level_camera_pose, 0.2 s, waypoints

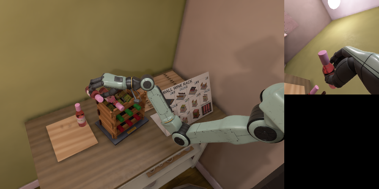R -192 670 686, -73 68 5, -68 -73 -9, 37, tips 21 28 148, 31 86 150, 8 83 149, -13 51 67. Base. Camera 1012, 4 70 72, 100 -6 0
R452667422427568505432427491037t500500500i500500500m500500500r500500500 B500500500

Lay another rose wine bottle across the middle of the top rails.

R477667439422561517439436453023t503533490i498482496m499487496
